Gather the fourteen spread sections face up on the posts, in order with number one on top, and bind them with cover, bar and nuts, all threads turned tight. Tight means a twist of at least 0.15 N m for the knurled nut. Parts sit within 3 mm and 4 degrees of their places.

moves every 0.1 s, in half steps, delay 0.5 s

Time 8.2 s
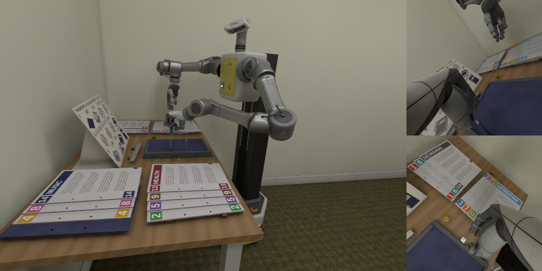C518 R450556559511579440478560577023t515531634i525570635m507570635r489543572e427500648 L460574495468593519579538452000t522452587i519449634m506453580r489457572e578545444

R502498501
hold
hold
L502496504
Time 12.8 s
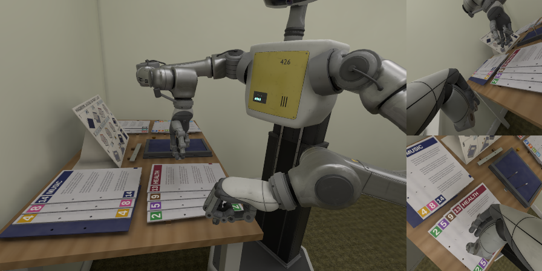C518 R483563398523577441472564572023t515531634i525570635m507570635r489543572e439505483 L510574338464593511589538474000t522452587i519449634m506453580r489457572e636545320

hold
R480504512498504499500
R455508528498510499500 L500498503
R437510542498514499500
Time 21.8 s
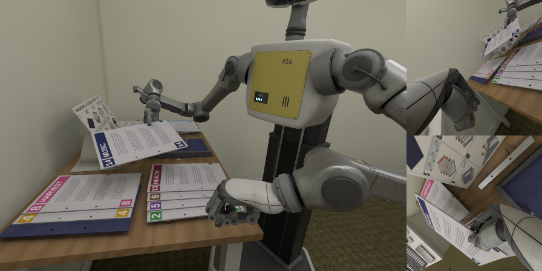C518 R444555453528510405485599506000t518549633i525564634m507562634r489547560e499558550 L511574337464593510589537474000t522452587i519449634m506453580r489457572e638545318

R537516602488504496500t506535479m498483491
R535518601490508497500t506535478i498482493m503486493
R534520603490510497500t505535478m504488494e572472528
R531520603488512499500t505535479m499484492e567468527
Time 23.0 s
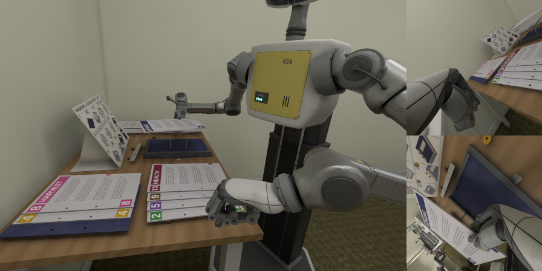C518 R468564521520485403489598482000t518548633i526564634m510562635r489547560e548550569 L511574337464593510589537474000t522452587i519449634m506453580r489457572e637545318

R511538544496512499500t506535478
R505524519t506535478m496482490
Rt506535478
R501498498t506535478
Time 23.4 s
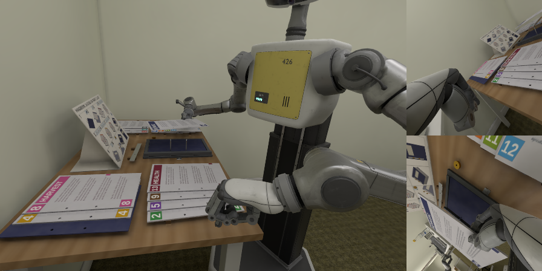C518 R472569541507479402487597479000t518548633i525564634m508562634r489547560e556546571 L511574337464593510589537474000t522452587i519449634m506453580r489457572e637545318

R503498500t506535478m498483491
R503498500499500502500t506535478
Rt506535478
Rt506535478
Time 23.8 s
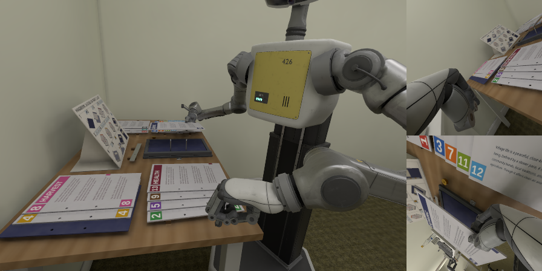C518 R475578554496476403485596477000t518549633i525564634m509562634r489547560e556547570 L511574337464593510589537474000t522452587i519449634m506453580r489457572e637545318

Rt506535478
Rt506535478
Rt506535478
Rt506535478
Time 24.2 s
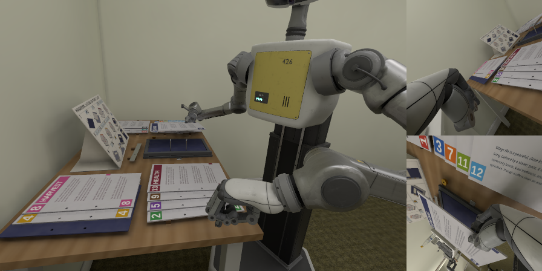C518 R475578554496476403485596477000t518549633i525564634m508562634r489547560e556547570 L511574337464593510589537474000t522452587i519449634m506453580r489457572e637545318

R502496494503500502500t506535478
R503492487509500505500t506535478
R502492484512502504500t506535478
R504492485512502504500t506535478
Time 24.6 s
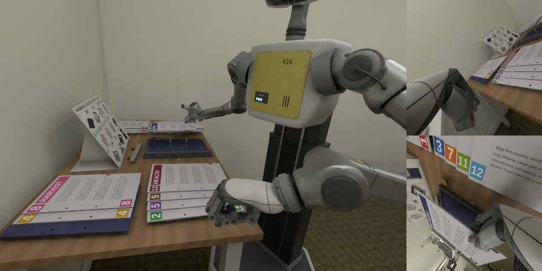C518 R475578554496476403485596477000t518549633i525564634m509562634r489547560e556547570 L511574337464593510589537474000t522452587i519449634m506453580r489457572e637545318

R504492485512500504500t506535478
R502492484512500504500t506535478
R502492484512500504500t506535478
R503492487510500503500t506535478
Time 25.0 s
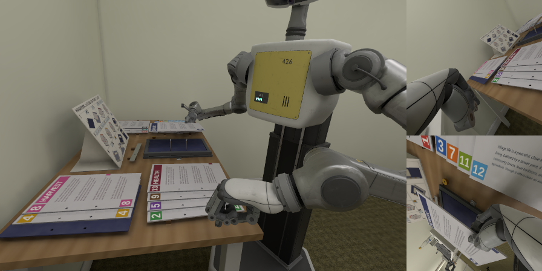C518 R475578553496480402483597480000t518549633i525564634m509562634r489547560e558546570 L511574337464593510589537474000t522452587i519449634m506453580r489457572e637545318

R503494492t506535478
hold
R502498501499502502500
R500498500
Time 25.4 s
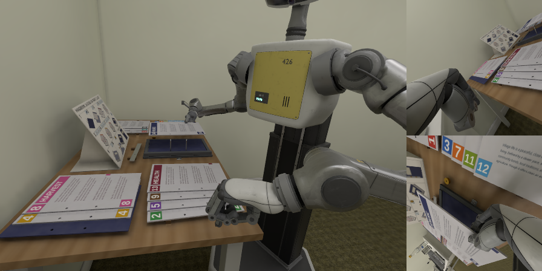C518 R475577549496490401481598491000t518549633i525564634m509562634r489547560e562544570 L511574337464593510589537474000t522452587i519449634m506453580r489457572e637545318

hold
hold
hold
R509492485500500500500
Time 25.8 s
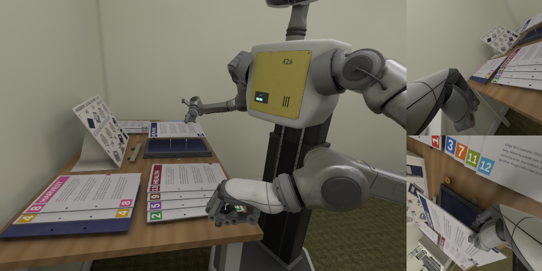C518 R475576548496495400480598496000t518549633i525564634m509562634r489547560e564543570 L511574337464593510589537474000t522452587i519449634m506453580r489457572e637545318

R515486468500502500500
R514488465
R512494469
R508502476
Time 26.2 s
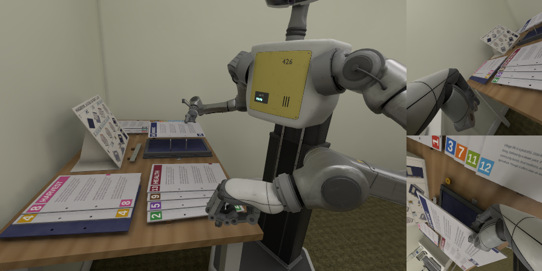C518 R475576548496495400479598496000t518549633i525564634m509562634r489547560e564543570 L511574337464593510589537474000t522452587i519449634m506453580r489457572e637545318

R506508482
R503514490
R501518496
R501512498500500500500
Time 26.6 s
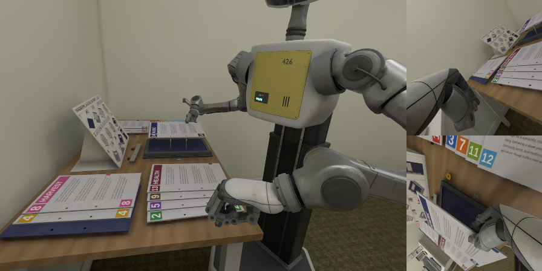C518 R477575542495496400480598497000t518549633i525564634m509562634r489547560e568543569 L511574337464593510589537474000t522452587i519449634m506453580r489457572e637545318

hold
hold
hold
hold
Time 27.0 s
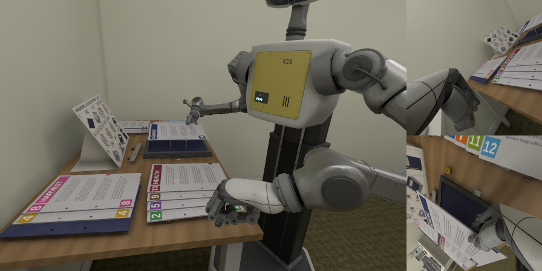C518 R478576538495495400480598497000t518549633i525564634m509562634r489547560e570545567 L511574337464593510589537474000t522452587i519449634m506453580r489457572e637545318

hold
hold
R503508500505502496500
R503518500513502493500
